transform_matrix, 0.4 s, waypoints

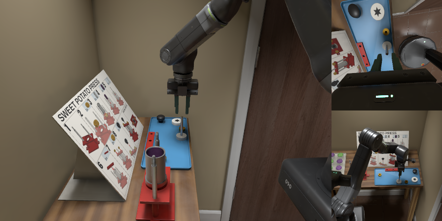R 411 -421 131, 0 0 -100, -99 14 0, 28. Base. Camera 511 359 498, -4 -90 -43, -100 5 0
matrix: -0.137 -0.991 -0.003 0.411 -0.991 0.137 -0.002 -0.421 0.003 0.003 -1.000 0.131; gripper: 0.028
base: 0.000 0.000 0.000

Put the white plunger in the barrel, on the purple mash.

matrix: -0.137 -0.991 -0.003 0.411 -0.991 0.137 -0.002 -0.421 0.002 0.003 -1.000 0.073
